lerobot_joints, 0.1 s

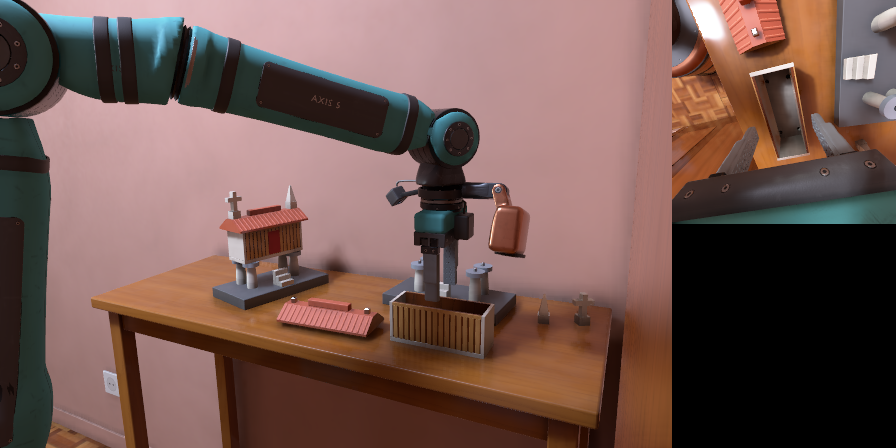R joints -15 3 103 0 74 50, 663 164 96, 0 0 -100, 57 82 0, 74. Camera 448 -567 349, 7 98 -20, 100 -8 -4
{"j1.pos": -15.2, "j2.pos": 3.5, "j3.pos": 102.6, "j4.pos": 0.0, "j5.pos": 73.6, "j6.pos": 50.2, "grip.pos": 68}

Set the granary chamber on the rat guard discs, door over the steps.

{"j1.pos": -15.3, "j2.pos": 3.4, "j3.pos": 103.0, "j4.pos": 0.0, "j5.pos": 73.2, "j6.pos": 50.5, "grip.pos": 68}
